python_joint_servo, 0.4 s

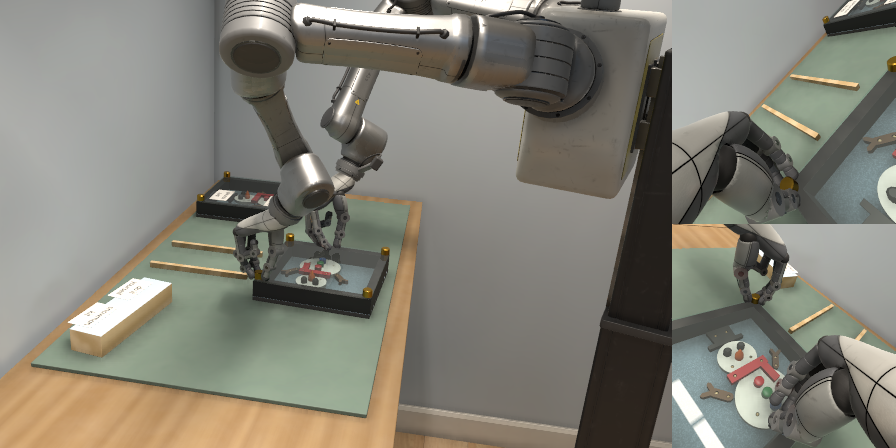R joints 102 23 -129 97 -138 12 -79, 509 15 71, -25 5 -97, 73 66 -16, 5, tips 17 40 134, 25 61 135, 7 61 135, -11 43 72. L joints 86 53 -119 113 -153 50 -66, 553 223 68, 0 0 -100, -100 2 0, 9, tips 16 -37 134, 26 -63 136, 7 -63 136, -11 -47 60. Torso joints 811. Base. Camera -134 1256 635, 43 -83 -35, -88 -48 6
right.servo_j([1.773, 0.396, -2.248, 1.697, -2.404, 0.212, -1.371])
right.gripper.move(0.005)
right.move_thumb(0.017, 0.040, 0.134)
right.move_index(0.025, 0.061, 0.135)
right.move_middle(0.007, 0.061, 0.135)
right.move_ring(-0.011, 0.043, 0.072)
left.servo_j([1.507, 0.929, -2.075, 1.972, -2.677, 0.874, -1.161])
left.gripper.move(0.009)
left.move_thumb(0.016, -0.037, 0.134)
left.move_index(0.026, -0.063, 0.136)
left.move_middle(0.007, -0.063, 0.136)
left.move_ring(-0.011, -0.047, 0.060)
torso.move(0.811)
base.move(0.000, 0.000, 0.000)

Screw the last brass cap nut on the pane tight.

right.servo_j([1.759, 0.390, -2.251, 1.683, -2.409, 0.205, -1.372])
right.gripper.move(0.015)
right.move_index(0.025, 0.061, 0.136)
right.move_middle(0.008, 0.080, 0.142)
left.servo_j([1.477, 0.862, -1.984, 1.936, -2.470, 1.161, -0.939])
left.gripper.move(0.012)
left.move_thumb(0.016, -0.036, 0.134)
left.move_index(0.026, -0.064, 0.136)
left.move_middle(0.007, -0.064, 0.136)
left.move_ring(-0.011, -0.046, 0.061)
torso.move(0.812)
